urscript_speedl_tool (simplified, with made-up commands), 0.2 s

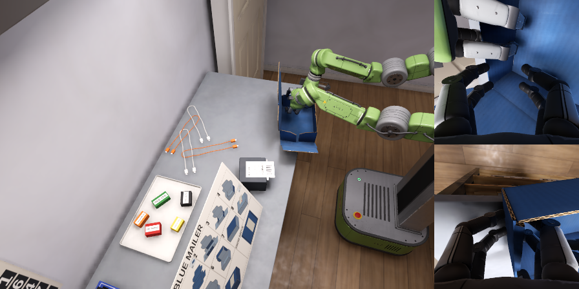R 342 1016 1017, -23 97 -12, -21 -17 -96, 7, tips 19 -7 140, 18 16 143, -18 18 145, -18 -5 145. L 275 967 984, -11 76 64, -12 63 -77, 53, tips 18 32 146, 18 -37 147, -18 -32 147, -18 31 147. Base. Camera 1036, -7 79 61, 100 9 0

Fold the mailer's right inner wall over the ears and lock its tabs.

right: speedl(in_tool([0.000, 0.000, 0.000, 0.00, 0.00, 0.00]), a=5)
right: rq_move(255)
right: set_thumb([0.000, 0.000, 0.000])
right: set_index([0.000, 0.007, 0.005])
right: set_middle([0.000, 0.000, 0.000])
right: set_ring([0.000, 0.002, -0.005])
left: speedl(in_tool([0.000, 0.000, 0.000, 0.00, 0.00, 0.00]), a=5)
left: rq_move(179)
left: set_thumb([0.000, 0.000, 0.000])
left: set_index([0.000, 0.009, 0.001])
left: set_middle([0.000, 0.000, 0.000])
left: set_ring([0.000, 0.000, 0.000])
set_base([0.000, 0.000, 0.00])
